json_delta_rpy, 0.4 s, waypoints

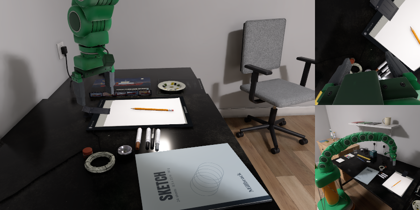R 668 -543 144, 7 -6 -100, -66 -75 0, 94. Camera 502 101 406, -3 -90 -43, -100 4 -2

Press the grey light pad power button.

{"done": true}
